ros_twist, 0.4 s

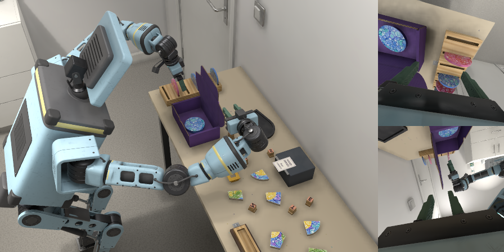R 664 -204 258, -2 98 -19, -100 -3 -3, 35. L 580 176 128, 22 -1 -97, -2 100 -1, 104. Base. Camera 138 -1341 1455, 21 67 -72, 94 -34 -4

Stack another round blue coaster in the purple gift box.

right_twist: {linear: {x: 0.000, y: 0.000, z: 0.000}, angular: {x: 0.00, y: 0.00, z: 0.00}}
right_gripper: {position: 0.035}
left_twist: {linear: {x: 0.152, y: 0.110, z: -0.043}, angular: {x: 0.00, y: -0.32, z: 0.01}}
left_gripper: {position: 0.104}
cmd_vel: {linear: {x: 0.000, y: 0.000}, angular: {z: 0.000}}
